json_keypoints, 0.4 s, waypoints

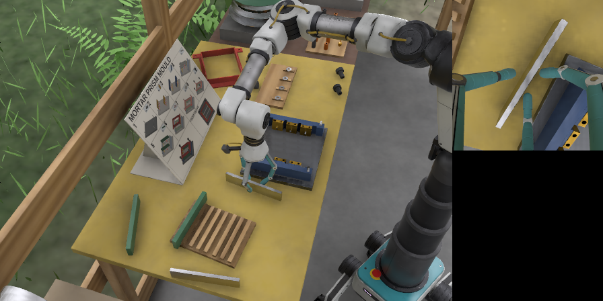R 393 -416 33, 0 0 -100, -93 -38 0, 41, tips 0 -27 199, 24 14 199, -23 13 199. Base. Camera 993 222 1166, -41 -53 -74, -76 65 -4
{"arm": {"points": [393.2, -415.8, 153.1, 421.6, -404.7, 33.1, 364.8, -427.8, 33.2], "thumb": [0.0, -27.0, 199.4], "index": [23.7, 13.9, 199.4], "middle": [-23.0, 13.4, 199.4]}, "base": [0.0, 0.0, 0.000]}

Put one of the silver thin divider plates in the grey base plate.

{"arm": {"points": [392.9, -416.1, 153.0, 416.9, -406.6, 33.0, 369.7, -425.8, 32.9], "thumb": [0.0, -20.9, 199.4], "index": [19.7, 10.9, 199.4], "middle": [-18.2, 10.4, 199.4]}, "base": [0.0, -0.2, 0.000]}
